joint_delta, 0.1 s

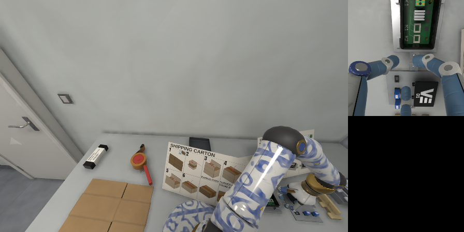R joints 48 48 -42 97 39 55 -66, 172 -458 924, 1 8 -100, 76 -64 -4, 46, tips 0 -21 147, 18 10 147, -46 26 146. Torso joints 592. Base. Camera 26 140 1631, 80 -10 -60, -13 -99 0

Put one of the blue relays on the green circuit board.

R558549506394501531504501t500501500i499499500m500500500 B500500500
